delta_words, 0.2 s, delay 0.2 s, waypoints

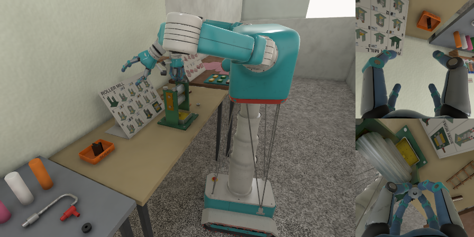R -23 370 1155, -1 100 0, 29 0 96, 21, tips 0 -17 122, 17 0 121, 0 17 122, -17 0 122. L -212 237 845, -77 63 7, 37 54 -76, 96, tips 0 55 123, 55 0 123, 0 -55 123, -55 0 123. Base. Camera 619, -3 49 87, 100 6 0

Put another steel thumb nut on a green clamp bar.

R down 2 cw 51 close 14t500511494i485500491m500483491r517500490 L away 1 open 1t500501500i500500500r499500500 B500500499
